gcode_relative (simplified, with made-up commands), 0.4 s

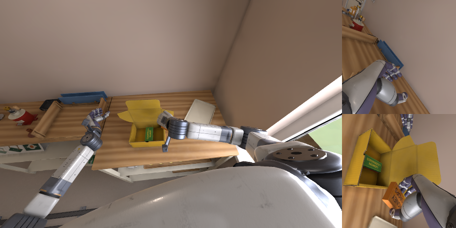R 462 -116 182, 36 -41 -84, 75 66 0, 51, tips 15 12 124, 21 78 125, 4 78 125, -12 72 122, -28 75 109. L 666 243 181, 77 -58 -26, -60 -80 0, 44, tips 15 -17 125, 21 -76 125, 4 -76 126, -13 -77 121, -27 -79 109. Base. Head -18 53. Camera 121 -23 739, 57 -18 -80, -30 -95 0

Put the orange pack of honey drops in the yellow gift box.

T1 G91 G1 X23.4 Y78.8 Z-35.0 A-0.4 B-0.1 C20.7 S35.7
T2 G91 G1 X0.0 Y0.0 Z0.0 A0.0 B0.0 C0.0 S44.3
